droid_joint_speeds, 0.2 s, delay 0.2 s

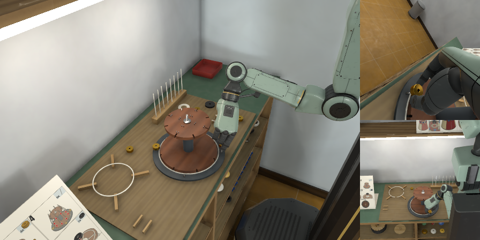R joints -8 -11 115 38 -100 -99, 362 162 73, 19 6 -98, -36 93 -1, 12, tips 19 34 148, 21 76 150, 8 54 76, -13 52 67. Torso joints 800. Base. Camera 105 840 779, 42 -65 -63, -86 -51 -5

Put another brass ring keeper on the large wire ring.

[-0.01, 0.00, -0.01, 0.00, 0.01, 0.00, 1.00, 0.000, 0.000, 0.000, 0.000, 0.000, 0.000, 0.000, 0.000, 0.000, 0.000, 0.000, 0.000, 0.000, 0.000, 0.000, 0.00]
